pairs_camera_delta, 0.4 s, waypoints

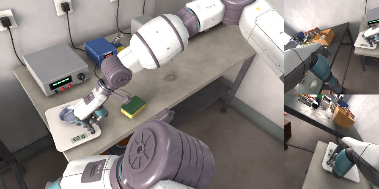R -190 123 799, -4 69 72, -91 27 -31, 0, tips 30 55 100, 26 60 154, 8 54 93. L -92 207 434, -5 69 72, 99 11 -4, 119, tips 22 14 152, 30 -130 154, 6 -130 154. Camera 1476, 5 -69 -72

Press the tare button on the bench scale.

R: position x=+3 y=+2 z=+2 rotation rx=+0.0 ry=+0.1 rz=+0.1 thumb thumb_x=+0 thumb_y=+0 thumb_z=+0 index index_x=+0 index_y=+0 index_z=+0 middle middle_x=+0 middle_y=+0 middle_z=+0 | L: position x=+0 y=+0 z=+0
